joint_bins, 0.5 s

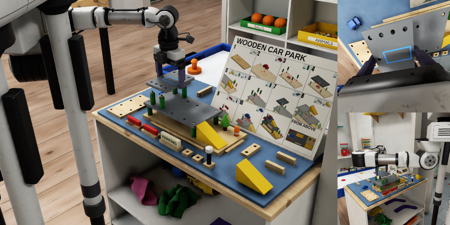R joints -18 90 88 112 -91 -91 -58, 602 -288 160, 0 -1 -100, -59 -81 1, 99. Torso joints 673. Base. Camera -668 -538 757, 85 18 -49, 18 -98 -4

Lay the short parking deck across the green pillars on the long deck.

120 124 133 129 134 131 135 207 128 128 128 128
